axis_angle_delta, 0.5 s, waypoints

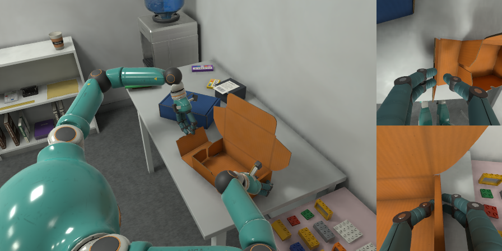R 661 -111 37, 79 13 -60, 16 -99 0, 5, tips 0 -11 143, 12 11 145, -12 11 145. L 559 230 85, 8 -38 -92, 16 -91 38, 12, tips 0 16 145, 12 -12 145, -12 -13 145. Base. Camera 119 -612 855, 36 70 -62, 87 -49 -4

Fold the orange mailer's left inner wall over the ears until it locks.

right position: 0.1 -0.1 -0.9; rotation: -0.10 -0.96 -0.28 2.4; gripper: 0.0; thumb: 0.0 0.6 -0.2; index: 0.0 -0.5 -0.2; middle: 0.0 -0.5 -0.2
left position: -0.2 0.9 -0.3; rotation: 0.90 0.43 -0.06 0.9; gripper: 0.4; thumb: 0.0 -0.4 0.0; index: 0.0 0.3 0.1; middle: 0.0 0.4 0.1
base: 0.0 0.0 0.0
